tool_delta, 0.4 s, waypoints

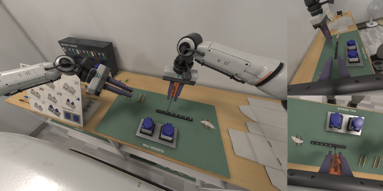R 149 377 331, 0 100 0, -95 0 30, 25. L -67 330 322, 83 55 0, -12 19 -97, 20. Base. Camera 545, 0 74 68, 100 0 0

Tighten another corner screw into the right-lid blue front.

R500500438500500500475 B500500500
